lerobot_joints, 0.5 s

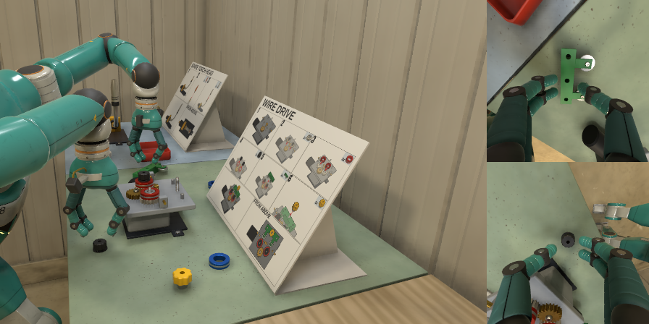R joints 109 56 -69 124 96 -92 -89, 391 -82 50, 0 -1 -100, -100 -3 0, 33, tips 0 -26 146, 12 24 147, -12 24 147. L joints 116 108 -89 138 -78 80 39, 346 323 55, -1 0 -100, 97 -24 -1, 30, tips 0 24 145, 12 -23 146, -12 -23 147. Torso joints 388. Base. Camera 740 -747 444, -10 94 -33, 99 12 4
{"right_j1.pos": 109.1, "right_j2.pos": 56.1, "right_j3.pos": -68.6, "right_j4.pos": 124.0, "right_j5.pos": 95.8, "right_j6.pos": -92.0, "right_j7.pos": -89.4, "right_grip.pos": 26, "right_thumb_x.pos": 0.0, "right_thumb_y.pos": -25.7, "right_thumb_z.pos": 145.7, "right_index_x.pos": 11.5, "right_index_y.pos": 24.3, "right_index_z.pos": 147.1, "right_middle_x.pos": -11.5, "right_middle_y.pos": 24.0, "right_middle_z.pos": 147.0, "left_j1.pos": 116.3, "left_j2.pos": 108.4, "left_j3.pos": -88.5, "left_j4.pos": 137.5, "left_j5.pos": -78.1, "left_j6.pos": 80.2, "left_j7.pos": 39.0, "left_grip.pos": 23, "left_thumb_x.pos": 0.0, "left_thumb_y.pos": 23.7, "left_thumb_z.pos": 145.1, "left_index_x.pos": 11.5, "left_index_y.pos": -23.2, "left_index_z.pos": 146.3, "left_middle_x.pos": -11.5, "left_middle_y.pos": -22.6, "left_middle_z.pos": 146.5, "t1.pos": 388.3, "forward.pos": 0.0, "left.pos": 0.0, "turn_left.pos": 0.0}

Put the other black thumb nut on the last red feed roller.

{"right_j1.pos": 108.0, "right_j2.pos": 55.6, "right_j3.pos": -69.5, "right_j4.pos": 123.5, "right_j5.pos": 94.5, "right_j6.pos": -91.5, "right_j7.pos": -89.8, "right_grip.pos": 26, "right_thumb_x.pos": 0.0, "right_thumb_y.pos": -25.8, "right_thumb_z.pos": 145.7, "right_index_x.pos": 11.5, "right_index_y.pos": 24.4, "right_index_z.pos": 147.0, "right_middle_x.pos": -11.5, "right_middle_y.pos": 24.2, "right_middle_z.pos": 147.0, "left_j1.pos": 116.3, "left_j2.pos": 108.4, "left_j3.pos": -88.5, "left_j4.pos": 137.5, "left_j5.pos": -78.1, "left_j6.pos": 80.2, "left_j7.pos": 38.9, "left_grip.pos": 24, "left_thumb_x.pos": 0.0, "left_thumb_y.pos": 23.6, "left_thumb_z.pos": 144.5, "left_index_x.pos": 11.5, "left_index_y.pos": -23.6, "left_index_z.pos": 146.2, "left_middle_x.pos": -11.5, "left_middle_y.pos": -22.6, "left_middle_z.pos": 146.0, "t1.pos": 388.3, "forward.pos": -0.1, "left.pos": -0.2, "turn_left.pos": 0.0}
